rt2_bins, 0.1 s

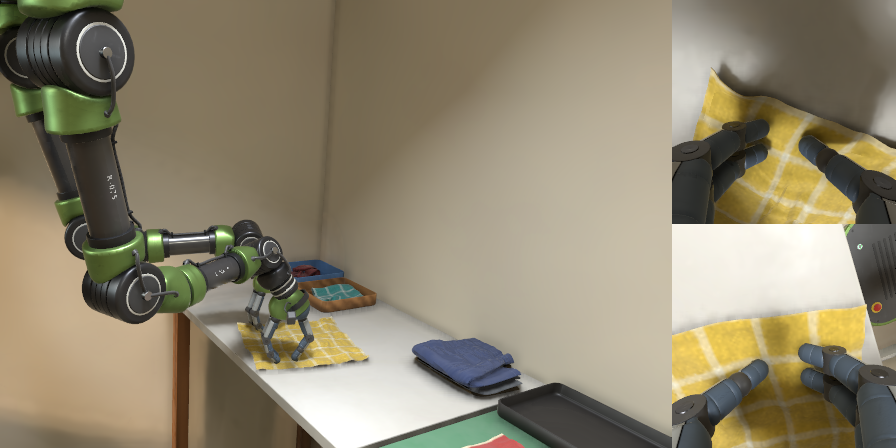R 533 -74 817, -2 1 -100, -94 35 2, 25, tips 0 -22 145, 12 20 146, -12 21 146. L 580 105 817, -2 0 -100, 100 6 -2, 25, tips 0 21 145, 12 -21 147, -12 -21 147. Base. Camera -96 -1167 1376, 55 81 -20, 83 -55 6

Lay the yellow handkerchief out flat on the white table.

0 128 128 128 128 128 129 204 128 128 128 128 128 128 128 128 128 127 128 128 128 128 129 204 128 129 128 128 128 128 128 128 128 128 128 128
